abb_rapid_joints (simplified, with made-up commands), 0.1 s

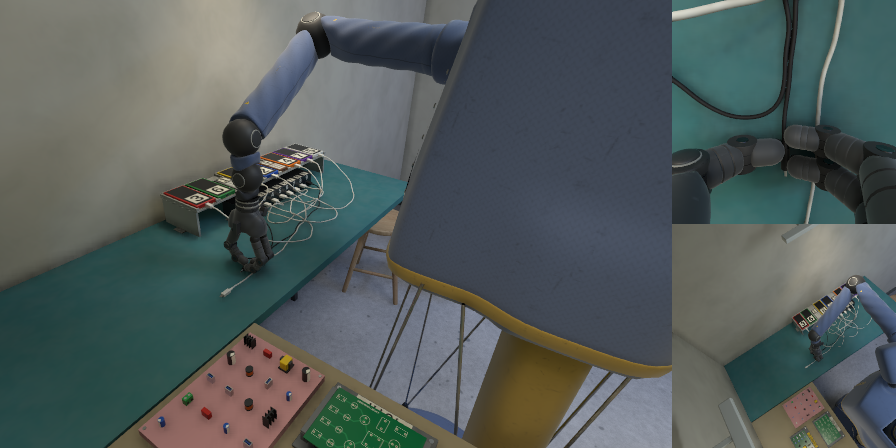R joints 94 14 -121 113 -57 -9 4, 593 54 3, 2 7 -100, -100 -2 -2, 1, tips 0 -11 158, 15 9 160, -15 14 160. Torso joints 751. Base. Camera -7 686 629, 40 -77 -49, -87 -49 5
MoveAbsJ [93.9,13.8,-121.1,112.6,-56.7,-9.3,4.2], v10, fine, tool0;
g_MoveTo 0.5;
Set_thumb [0.0,-11.4,158.2];
Set_index [15.2,9.3,159.8];
Set_middle [-15.2,14.0,160.3];
Set_torso [750.6];
Set_base [0.0,0.0,0.0];

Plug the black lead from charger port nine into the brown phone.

MoveAbsJ [93.8,13.8,-121.1,112.6,-56.6,-9.4,4.2], v10, fine, tool0;
g_MoveTo 0.0;
Set_thumb [0.0,-9.2,157.0];
Set_index [15.2,8.3,159.4];
Set_middle [-15.2,11.3,159.3];
Set_base [0.0,-0.1,0.0];
